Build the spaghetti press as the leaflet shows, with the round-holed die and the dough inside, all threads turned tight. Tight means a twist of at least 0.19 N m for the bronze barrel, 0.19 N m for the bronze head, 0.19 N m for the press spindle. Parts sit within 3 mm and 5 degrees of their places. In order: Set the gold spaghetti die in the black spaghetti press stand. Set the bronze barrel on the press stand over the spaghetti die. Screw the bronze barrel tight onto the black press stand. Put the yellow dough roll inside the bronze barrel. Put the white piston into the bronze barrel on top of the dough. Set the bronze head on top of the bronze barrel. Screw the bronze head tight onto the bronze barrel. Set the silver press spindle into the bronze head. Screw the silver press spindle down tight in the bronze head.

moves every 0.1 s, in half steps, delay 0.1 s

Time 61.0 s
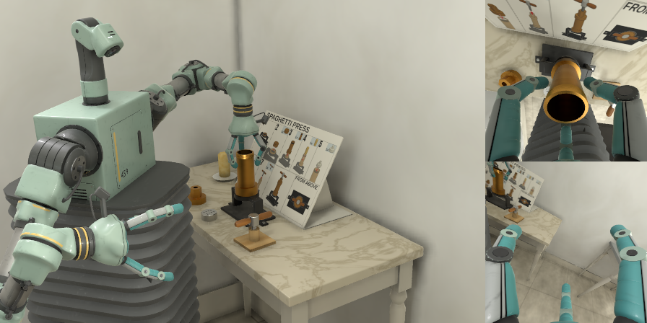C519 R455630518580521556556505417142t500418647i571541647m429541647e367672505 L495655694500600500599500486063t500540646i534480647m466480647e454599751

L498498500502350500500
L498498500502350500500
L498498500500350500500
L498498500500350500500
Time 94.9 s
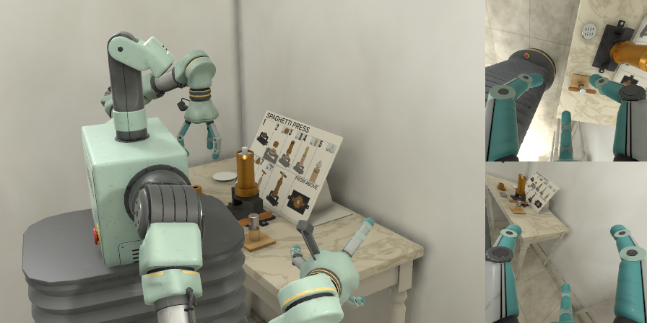C519 R538630487532521592594505466142t500418647i571541647m429541647e475672425 L466632657500600500528500596082t500549647i542475646m457476647e405602677

L477546607500442500500
L476560621500428500500
L473570626502416500500
L473576628502408500500
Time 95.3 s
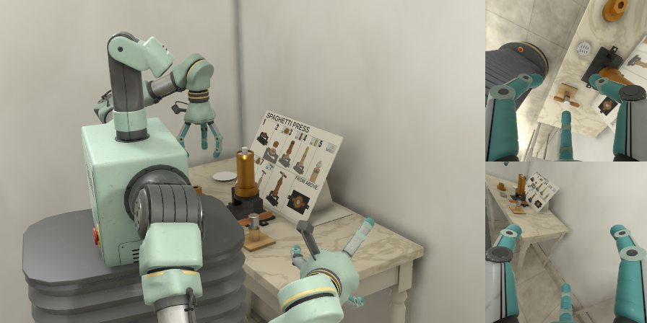C519 R538630487532521592594505466142t500418647i571541647m429541647e475672425 L463641676500600499490501600082t500549647i542475646m457476647e398609675

L475578626502402500500
L475580626502400500500
L476582623502400502500e500516498
L476584621502402502500e506512501
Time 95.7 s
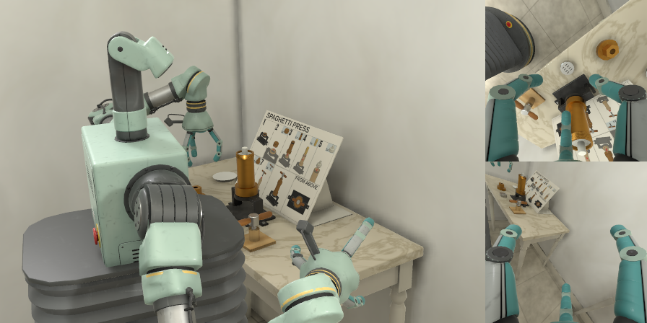C519 R538630487532521592594505466142t500418647i571541647m429541647e475672425 L459652694500600499446501584082t500549647i542475646m457476647e396615674

L477586619502406502500e515502505
L478588615502414500500e522496508
L480584604504428499500e529484512
L483576587504442499500
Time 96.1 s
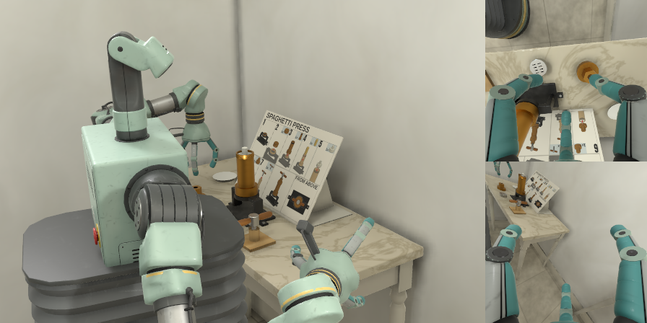C519 R538630488532521592594505466142t500418647i571541647m429541647e475672425 L455667714499600499412500547082t500549647i542475646m457476647e399614675

L488558562504460499500
L493540538502474500500
L496522519
L498512509502494498500
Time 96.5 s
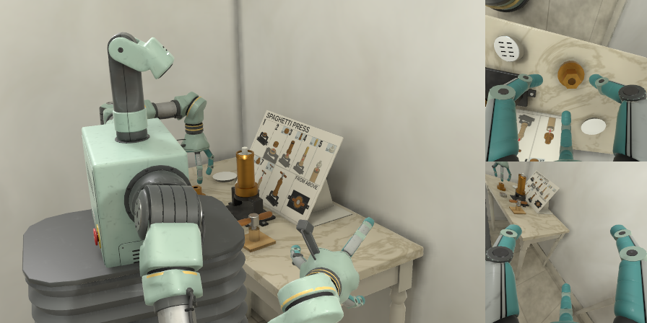C519 R538630488532521592594505466142t500418647i571541647m429541647e476672425 L453677724499600499403499525082t500549647i542475646m457476647e403610677

hold
L498502498
hold
L500498498
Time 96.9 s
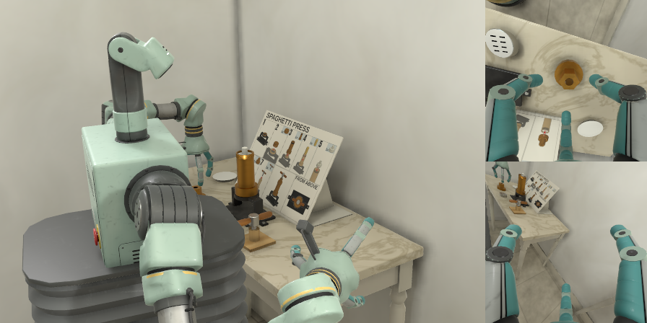C519 R538630488532521592594505466142t500418647i571541647m429541647e476672425 L453679725500600500403500524082t500549647i542475646m457476647e403611676

hold
hold
hold
hold
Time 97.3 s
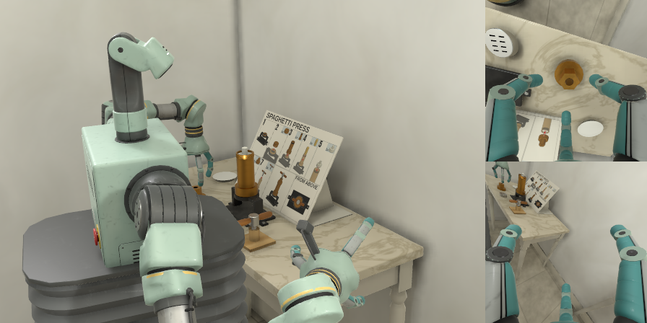C519 R538630488532521592594505466142t500418647i571541647m429541647e476672425 L453679725500600500403500524082t500549647i542475646m457476647e403610677

hold
hold
L499494496
L499494494
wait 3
L494510499
